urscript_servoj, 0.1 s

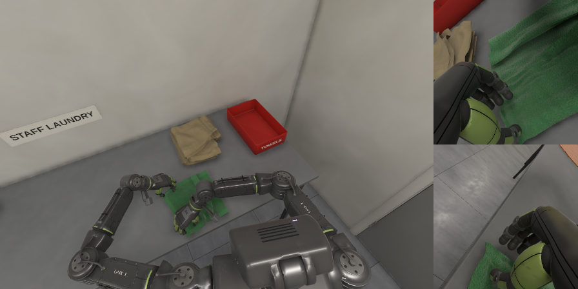R joints 81 -11 -88 83 98 -59 -29, 284 245 51, 0 1 -100, -47 88 1, 36, tips 15 21 124, 21 72 126, 4 72 126, -13 72 122, -28 74 109. L joints 64 76 -67 96 110 -60 -46, 463 346 51, 2 -2 -100, -53 85 -3, 36, tips 14 -21 124, 22 -72 126, 4 -72 125, -13 -72 122, -28 -74 109. Torso joints 327. Base. Camera -38 117 973, 64 -2 -77, -9 -100 -4
servoj([1.4072, -0.1945, -1.5347, 1.4423, 1.7036, -1.0257, -0.5110]) # right
rq_move(161) # right
set_thumb([0.015, 0.021, 0.124]) # right
set_index([0.021, 0.072, 0.126]) # right
set_middle([0.004, 0.072, 0.126]) # right
set_ring([-0.013, 0.072, 0.122]) # right
set_little([-0.028, 0.074, 0.109]) # right
servoj([1.1257, 1.3181, -1.1618, 1.6768, 1.9201, -1.0429, -0.8040]) # left
rq_move(160) # left
set_thumb([0.014, -0.021, 0.124]) # left
set_index([0.022, -0.072, 0.126]) # left
set_middle([0.004, -0.072, 0.125]) # left
set_ring([-0.013, -0.072, 0.122]) # left
set_little([-0.028, -0.074, 0.109]) # left
set_torso([0.327])
set_base([0.000, 0.000, 0.0000])

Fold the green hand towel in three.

servoj([1.3953, -0.1837, -1.5365, 1.4506, 1.6970, -1.0126, -0.5081]) # right
set_little([-0.028, 0.075, 0.109]) # right
servoj([1.1253, 1.3094, -1.1640, 1.6733, 1.9107, -1.0441, -0.8083]) # left
rq_move(165) # left
set_thumb([0.015, -0.022, 0.125]) # left
set_index([0.021, -0.071, 0.126]) # left
set_middle([0.004, -0.071, 0.125]) # left
